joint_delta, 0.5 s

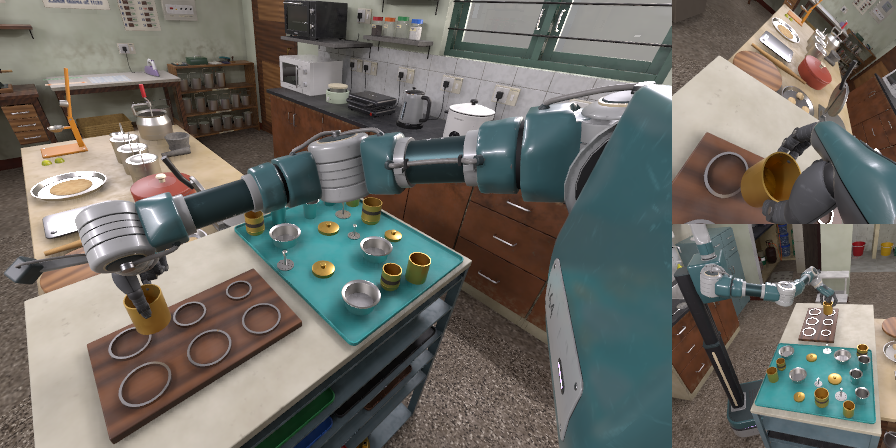R joints 72 8 -86 65 -143 86 -86, 669 15 120, -1 0 -100, 84 -55 -1, 53, tips 15 12 124, 24 80 125, 6 79 125, -10 42 56, -22 42 51. Torso joints 839. Base. Camera 207 234 559, 33 -76 -56, -90 -43 5

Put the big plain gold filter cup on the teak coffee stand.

R500385497310501440475485t501519497i499491499m500491498r500500501l501499501
